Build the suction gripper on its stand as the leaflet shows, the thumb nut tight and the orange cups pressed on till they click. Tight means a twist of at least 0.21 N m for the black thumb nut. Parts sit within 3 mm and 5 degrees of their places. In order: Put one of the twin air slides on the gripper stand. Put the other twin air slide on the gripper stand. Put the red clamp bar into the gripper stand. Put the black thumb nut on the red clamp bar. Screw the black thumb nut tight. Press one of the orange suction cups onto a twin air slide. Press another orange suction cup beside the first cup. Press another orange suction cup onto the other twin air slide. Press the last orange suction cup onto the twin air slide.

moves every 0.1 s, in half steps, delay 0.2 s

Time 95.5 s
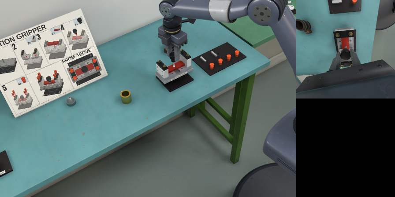C547 R507727513500600500570500429030e577645471

R503510501
R503506501
R502506499
R502506499
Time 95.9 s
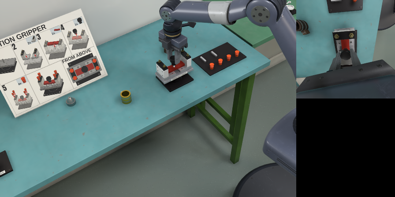C547 R507732513500600500570500429030e576646472

R503506498
hold
hold
hold
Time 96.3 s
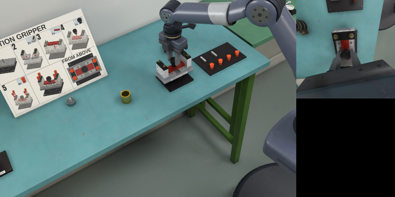C547 R507733513500600500570500429030e576646472

hold
R503500501500546500500
R503500501500592500500
R503500501500608500500
R503500501500608500500
R503500501500608500500
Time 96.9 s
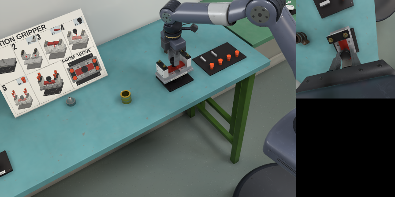C547 R507733513500600500532500405030e576646472

R503500501500610500500
R503500501500610500500
R503500501500610500500
R503500501500608500500
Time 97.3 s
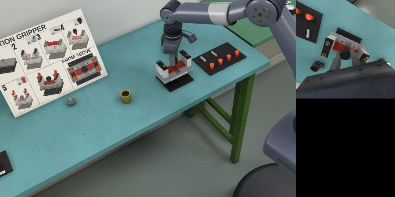C547 R507733513500600500452500412030e576646472

R503500501500608500500
R503500501499608498500
R503500501499608498500
R503500501500610500500
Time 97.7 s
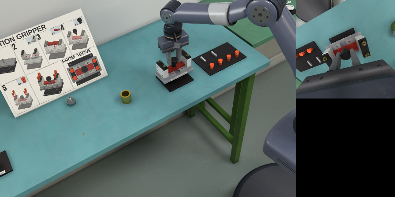C547 R507733513500600500406500467030e576646472

R503500501500608500500
R503500501500608500500
R503500501500608500500
R503500501499610498500
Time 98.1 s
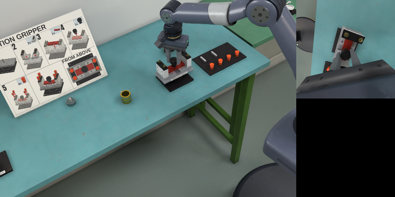C547 R507733513500600500412500547030e576646472

R503500501499608498500
R503500501500594500500
R503500501500578500500
R503500501500562500500
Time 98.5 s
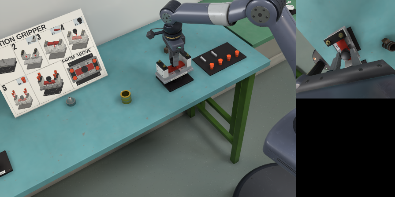C547 R507733513500600500474500597030e576646472

R503500501500546500500
R503500501500524500500
hold
hold
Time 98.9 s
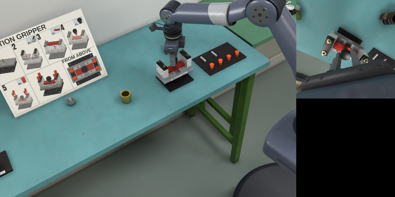C547 R507733513500600501525499597030e576646472

R503500501498500501510
R503500501498500501508
hold
hold
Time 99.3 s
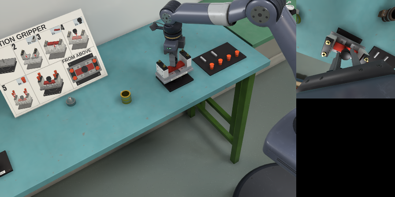C547 R507733513500600500526500597034e576646472

R502496499500492500500
R502496499500454500500
R502498499500412500500
R504500500500394500500
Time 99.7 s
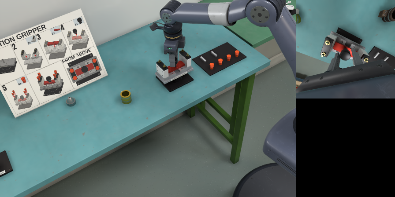C547 R507733513500600500524500597038e576646472

R504498500501392502500
R502498499501392502500
R502498499500392500500
R502498499500392500500
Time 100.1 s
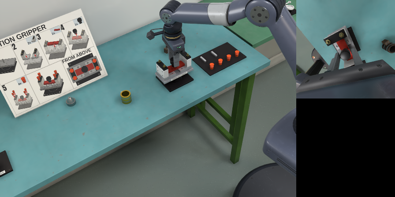C547 R507733513500600500452500588038e576646472

R503498501500392500500
R503498501500392500500
R502498499500392500500
R503498498500392500500
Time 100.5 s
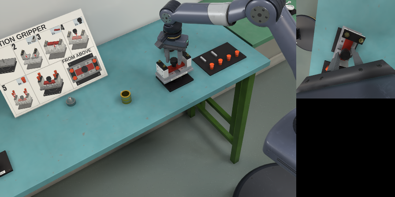C547 R507733513500600500403500524038e576646472

R503498498500390500500
R503498501501390502500
R503498501501392502500
R502498499500392500500
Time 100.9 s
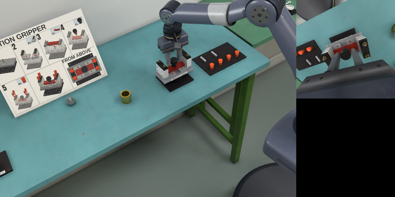C547 R507733513500600500423501436038e576646472

R502498499500392500500
R502498499500392500500
R504498500500392500500
R503498501500390500500
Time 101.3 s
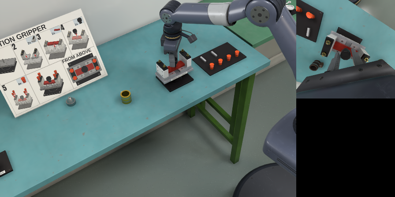C547 R507733513500600500485500401038e576646472

R503498501500392500500
R502500499500394500500
R503498498501392502500
R503498498501390502500
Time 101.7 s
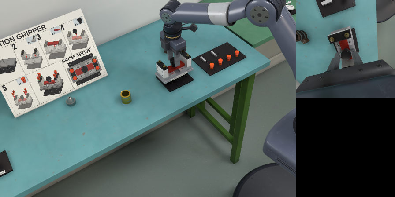C547 R507733513500600500570500429038e576647472

R503498501500390500500
R503498501500392500500
R502498499500394500500
R502498499501408502500
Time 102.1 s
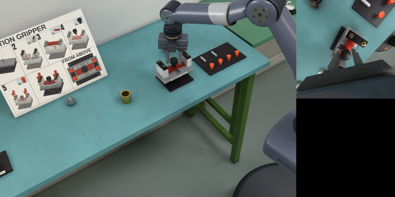C547 R507733513500600500600500504038e576647472

R502498499501430502500
R504498500500460500500
hold
hold
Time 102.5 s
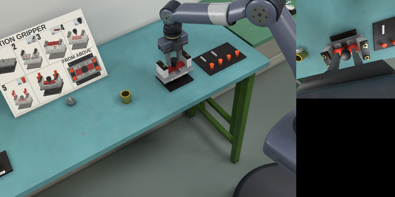C547 R507733513500600500581500558038e576646472

R502498499500500500462
hold
hold
hold
hold
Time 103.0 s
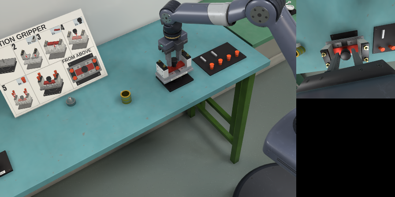C547 R507733513501600500578500563038e576647472

hold
hold
hold
R503498501501508502500
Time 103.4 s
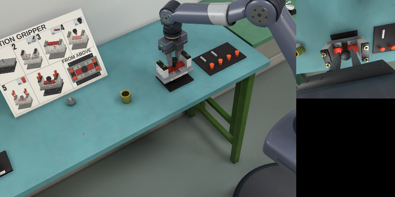C547 R507733513501600500578500563030e576647472

R503498501501546502500
R503498501500588500500
R503498501500606500500
R503498501500608500500
R503498501500608500500
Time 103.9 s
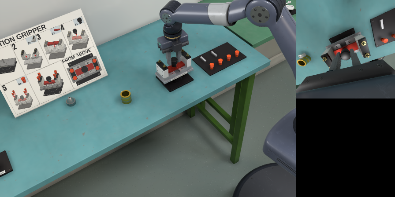C547 R507733513500600500597500523030e576646472

R503498501500610500500
R503498501500610500500
R503498501500608500500
R503498501500608500500
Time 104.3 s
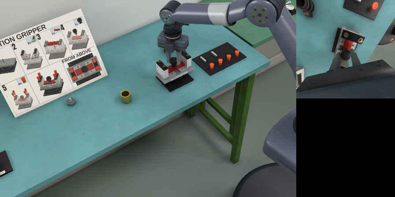C547 R507733513500600500588500453030e576646472

R503498501500608500500
R503498501500608500500
R503498501500610500500
R503498501500608500500
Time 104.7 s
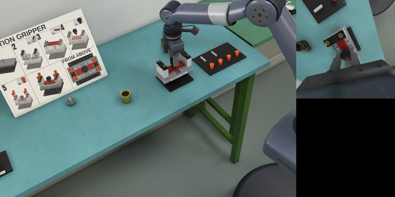C547 R507733513500600500515500401030e576646472

R503498501500608500500
R503498501500608500500
R503498501500608500500
R503498501500608500500
